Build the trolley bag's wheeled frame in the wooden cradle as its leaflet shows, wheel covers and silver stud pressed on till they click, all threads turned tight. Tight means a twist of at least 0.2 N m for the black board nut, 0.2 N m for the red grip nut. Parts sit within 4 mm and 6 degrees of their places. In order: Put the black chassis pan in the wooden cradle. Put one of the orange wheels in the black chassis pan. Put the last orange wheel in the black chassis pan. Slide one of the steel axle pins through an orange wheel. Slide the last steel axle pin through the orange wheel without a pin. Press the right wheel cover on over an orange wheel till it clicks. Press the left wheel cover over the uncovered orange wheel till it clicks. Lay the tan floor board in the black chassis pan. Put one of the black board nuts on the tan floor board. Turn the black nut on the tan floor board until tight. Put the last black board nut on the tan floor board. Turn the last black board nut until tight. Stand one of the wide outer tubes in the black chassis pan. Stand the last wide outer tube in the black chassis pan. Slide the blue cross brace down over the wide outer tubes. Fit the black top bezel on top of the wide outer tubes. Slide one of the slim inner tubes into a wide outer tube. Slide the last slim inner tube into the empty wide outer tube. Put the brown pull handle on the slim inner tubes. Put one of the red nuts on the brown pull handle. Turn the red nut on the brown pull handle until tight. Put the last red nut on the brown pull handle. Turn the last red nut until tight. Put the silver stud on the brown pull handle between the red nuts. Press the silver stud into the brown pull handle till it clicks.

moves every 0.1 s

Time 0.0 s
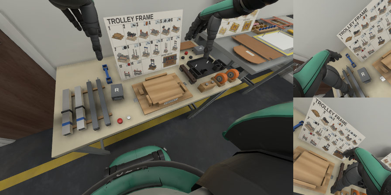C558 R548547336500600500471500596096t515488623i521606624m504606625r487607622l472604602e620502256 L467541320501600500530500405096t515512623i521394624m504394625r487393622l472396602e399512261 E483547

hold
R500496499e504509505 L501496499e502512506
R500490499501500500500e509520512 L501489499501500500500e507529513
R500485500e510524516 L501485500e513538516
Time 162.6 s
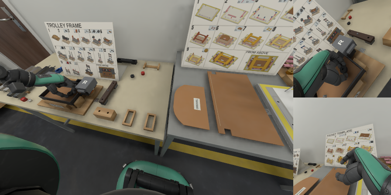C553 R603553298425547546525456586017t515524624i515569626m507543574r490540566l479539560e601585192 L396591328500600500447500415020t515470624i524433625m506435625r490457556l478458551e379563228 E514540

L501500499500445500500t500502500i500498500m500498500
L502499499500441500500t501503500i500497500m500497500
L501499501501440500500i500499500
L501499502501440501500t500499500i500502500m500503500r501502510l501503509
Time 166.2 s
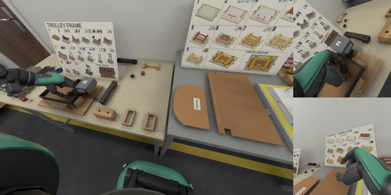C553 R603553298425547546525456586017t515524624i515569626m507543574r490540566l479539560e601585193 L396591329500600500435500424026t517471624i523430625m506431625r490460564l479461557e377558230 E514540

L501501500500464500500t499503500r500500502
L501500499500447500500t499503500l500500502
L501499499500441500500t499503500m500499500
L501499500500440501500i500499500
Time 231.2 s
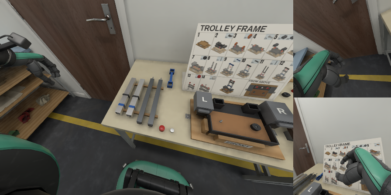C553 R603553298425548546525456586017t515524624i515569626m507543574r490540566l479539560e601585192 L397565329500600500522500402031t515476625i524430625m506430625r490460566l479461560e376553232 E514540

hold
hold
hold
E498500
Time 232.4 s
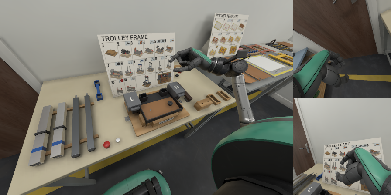C548 R529555348414547483460456581017t515524624i515569626m507543574r490540566l479539560e599587268 L356567232500600500582500442031t515476625i524430625m506430625r490460566l479461560e405555146 E471535

E416492
hold
hold
hold
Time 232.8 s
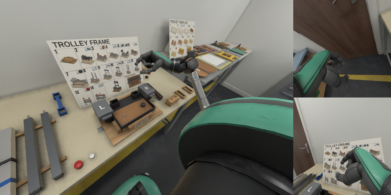C544 R502556351419547465444456570017t515524624i515569626m507543574r490540566l479539560e588588289 L359568200500600500592500462031t515476625i524430625m506430625r490460566l479461560e425556127 E458534

hold
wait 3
Ri500501500m500500501
Rt500493501i501510501m499501506
Rt500480502i503522502m498510530
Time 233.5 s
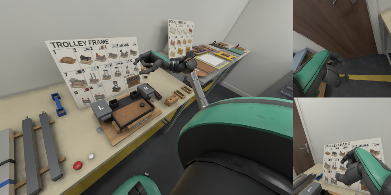C544 R502556351419547464443456570025t515520625i516576626m506543579r490540566l479539560e588588289 L359568200500600500593500462031t515476625i524430625m506430625r490460566l479461560e426556127 E458534

Rt500471500i503529499m498536546
Rt500473497i506524497m500558540
Rt500482497i506514497m502550519
Rm502525502
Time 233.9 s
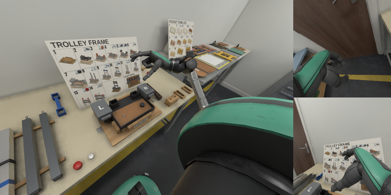C544 R502556351419547464443456570096t515489623i523605624m506600626r490540566l479539560e588588289 L359568200500600500593500462031t515476625i524430625m506430625r490460566l479461560e426556127 E458534

Rm501510499
hold
R503500505501501498500t500505501i500492501m500493500
R510502517502502494500t500510501i500486501m500487500
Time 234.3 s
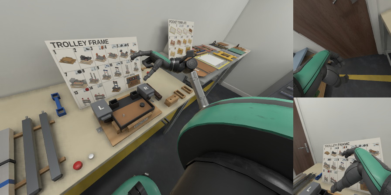C544 R503556352420549465443457570094t515491624i523600625m506600625r490540566l479539560e588588289 L359568200500600500593500462031t515476625i524430625m506430625r490460566l479461560e426556127 E458534

R517504530504502489500t500515501i500486500m500487500
R522505540506503485500t500514500i500488500m500488500
R525506544507504483500t500513500i500488500m500488500
R526506546507505482500t500513500i500487500m500488500
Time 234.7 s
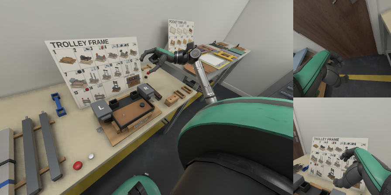C544 R512559368431567473438464569059t515508624i523582625m506583625r490540566l479539560e591579298 L359568200500600500593500462031t515476625i524430625m506430625r490460566l479461560e426556127 E458534

R525508546506505481500t500513500i500489500m500488500
R522510545506504481500t500510500i500495500m500495500
R516514544507504482500t500503500i500497500m500496500
R510518542507504482500t500502500m500498500e503461519
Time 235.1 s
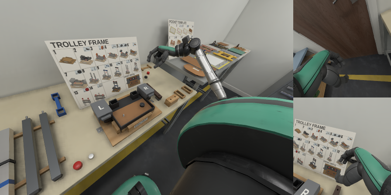C544 R521565386449584482433474570041t515519624i523574625m506575625r490540566l479539560e593564308 L359568200500600500593500462031t515476625i524430625m506430625r490460566l479461560e426556127 E458534

R505523539506505482500t500504500i500496500m500497500r500500499e500462518
R501528537506505482500t500501500i500499500m500499500r500499500e494468518
R497532536506505482500i500501500e482486520
R493535536506504482500t500499500r500500501
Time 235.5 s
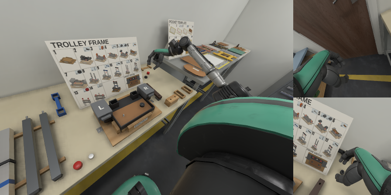C544 R522576402471595490432487572038t515520624i523573625m506573625r490540566l479539560e590552316 L359568200500600500593500462031t515476625i524430625m506430625r490460566l479461560e426556127 E458534

R489536535505504482500
R487537535505504482500
R487533531505504484500
R488527525505502487500
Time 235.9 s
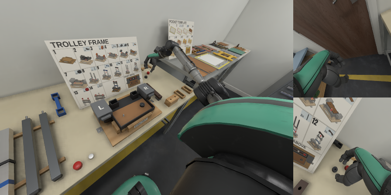C544 R519591414494600496434499575038t515520624i523574625m506573625r490540567l479539560e574556324 L359568200500600500593500462031t515476625i524430625m506430625r490460566l479461560e426556127 E458534

R491518517504501490500
R493509508
hold
hold
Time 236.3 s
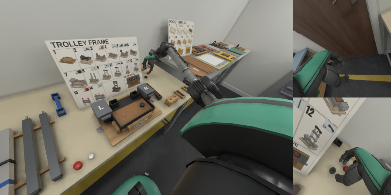C544 R517594418500600498434502575038t515520624i523574625m506573625r490540567l479539560e568557326 L359568200500600500593500462031t515476625i524430625m506430625r490460566l479461560e426556127 E458534

R499500499501500500500
hold
hold
R500510500
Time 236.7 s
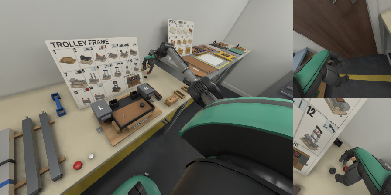C544 R517595418500600499434501575038t515520624i523574625m506573625r490540567l479539560e568557326 L359568200500600500593500462031t515476625i524430625m506430625r490460566l479461560e426556127 E458534

R500519500
R500525500
R500523500
R501520500
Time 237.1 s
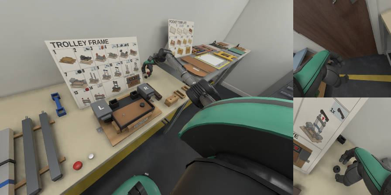C544 R517604418500600499434501575038t515520624i523574625m506573625r490540567l479539560e568560325 L359568200500600500593500462031t515476625i524430625m506430625r490460566l479461560e426556127 E458534

R501515500
R500513500
R500512500
R500507500
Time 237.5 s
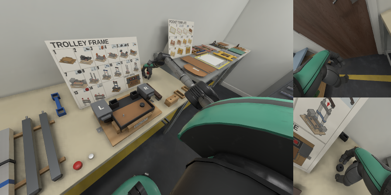C544 R518610418500600499434501575038t515520624i523574625m506573625r490540567l479539560e567562324 L359568200500600500593500462031t515476625i524430625m506430625r490460566l479461560e426556127 E458534

hold
hold
Rt500505500i500495500m500496500
hold
R500500500t500505500i500495500m500496500
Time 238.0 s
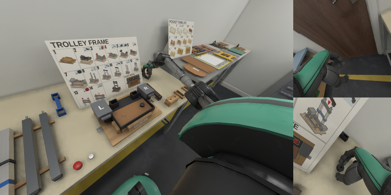C544 R518610418500600499434501575030t515524624i523569625m506570625r490540567l479539560e567562324 L359568200500600500593500462031t515476625i524430625m506430625r490460566l479461560e426556127 E458534

Rt500504500i500495500m500496500
Ri500498500m500499500r500500499
Rt501514496i499493498m500493498r500500497l500500498
Rt500501500i500499500m500499500r500500499l501500500
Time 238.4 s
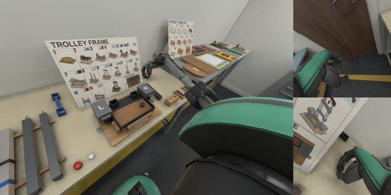C544 R518610418500600499434501575020t515531623i523565625m506565624r490540565l479539559e567562324 L359568200500600500593500462031t515476625i524430625m506430625r490460566l479461560e426556127 E458534

Rt500507498i500495499m500497499r500500499l500500499
Rt501512497i499492498m500495498r500500497l501500497
Rt501511497i499494498l501500497
Rt501509498m500496499r500500497
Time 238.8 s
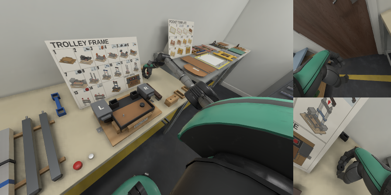C544 R518610418500600499434501575019t515531624i523564625m506565624r490540562l479539556e567562324 L359568200500600500593500462031t515476625i524430625m506430625r490460566l479461560e426556127 E458534

Rt501507498i500495499r500500497l500500498
Rt501506499m500497500l500500498
R500499500t501505499i500497500m500498500r500500497l500500498
Rt502511497i499494498m500495498r500501498l500501498
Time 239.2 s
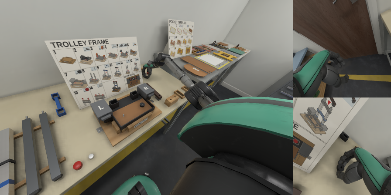C544 R518610418500600499434501575019t515530624i524564625m506565625r490540559l479539554e567562324 L359568200500600500593500462031t515476625i524430625m506430625r490460566l479461560e426556127 E458534

Rt502518494i498491497m499492497
Rr500501499l500501499
R500499500t502518494i498491497m500492497r499501499l500501499
R500496500i499490497
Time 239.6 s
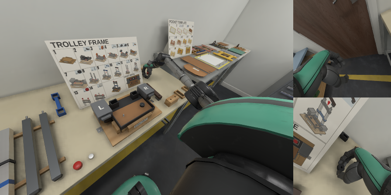C544 R518609418500600499434501575018t515531624i523563625m506564624r490541557l478541552e567562324 L359568200500600500593500462031t515476625i524430625m506430625r490460566l479461560e426556127 E458534

R500492499r500501499l500501499
R501488499r500501499
R501485499
R501483500
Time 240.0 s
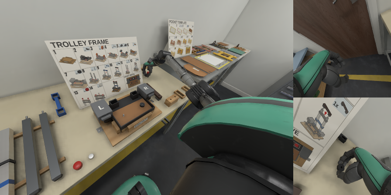C544 R518605417500600499434501575017t515531624i524563625m507564624r490542557l478542551e568561324 L359568200500600500593500462031t515476625i524430625m506430625r490460566l479461560e426556127 E458534

R500482500t502516495i498492498r500501499
R500486500
R500493500
R500498500t503515496m499493498
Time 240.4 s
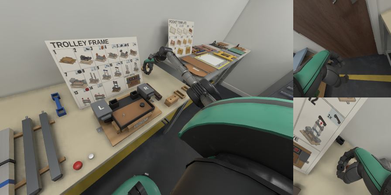C544 R518600418500600499434501575018t515531624i524563625m507564624r490543556l478542551e568559325 L359568200500600500593500462031t515476625i524430625m506430625r490460566l479461560e426556127 E458534

hold
Rt502514496
R500497499t501513496i499493498m500494498
R501486495502500503500t501512496m500495498
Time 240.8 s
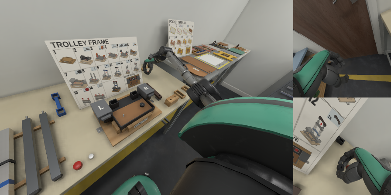C544 R518599417500600499434501575018t516531624i524563625m506564625r490543556l478542551e568559325 L359568200500600500593500462031t515476625i524430625m506430625r490460566l479461560e426556127 E458534

R503473491504499506500t501511497
R505461487506498509500i499494498e534489489
R507454484507498510500
R509450482507499510500
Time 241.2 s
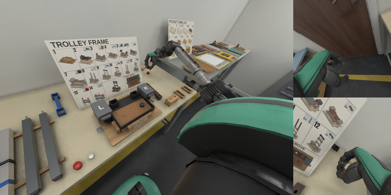C544 R519583413488599508434486573018t516531624i524563625m506564625r490543556l478542551e580555321 L359568200500600500593500462031t515476625i524430625m506430625r490460566l479461560e426556127 E458534

R511453480505499509500
R513464480502499505500
R516477481499499500500
R516485482497499497500e523446486 Le500500501
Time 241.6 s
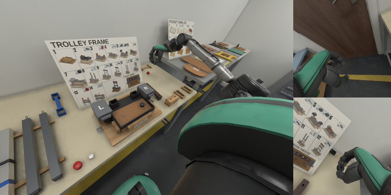C544 R525570406484598511434481572018t516531624i524563625m506564625r490543556l478542551e593544315 L359568200500600500593500462031t515476625i524430625m506430625r490460566l479461560e426556127 E458534

R519491482495500495500e518431483
R528496480492502491500t501513496e512438482
R530503479491503489500
R526503484492503490500
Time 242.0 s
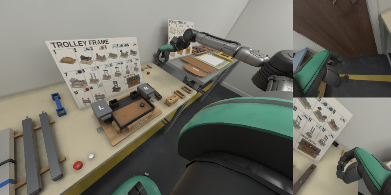C544 R535569398496600503434495575018t516531624i524563625m506564625r490543556l478542551e599521309 L359568200500600500593500462031t515476625i524430625m506430625r490460566l479461560e426557127 E458534

R517504489494501493500
Ri499493498
R502501499499500499500m500494498
hold
hold
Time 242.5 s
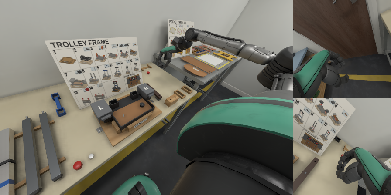C544 R538570396500600499435501576018t516531624i524563625m506564625r490543556l478542551e599518307 L359568200500600500593500462031t515476625i524430625m506430625r490460566l479461560e426557127 E458534

hold
B500505500
B500514500
B500525499
B501535499
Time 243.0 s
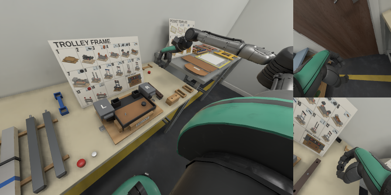C544 R538570396499600498435501576018t516531624i524563625m506564625r490543556l478542551e598518307 L359568199500600500593500462031t515476625i524430625m506430625r490460566l479461560e425557126 E458534

R498497497 B501544499
B501552499
B501558499
B501563499
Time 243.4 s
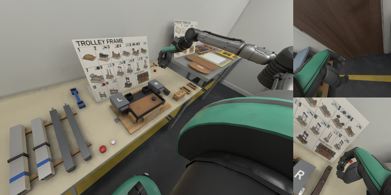C544 R538570396500600498435501576018t516531624i524563625m506564625r490543556l478542551e599518307 L359568200500600500593500462031t515476625i524430625m506430625r490460566l479461560e425557127 E458534

B501566499
B501567499
B501564499
B501560499
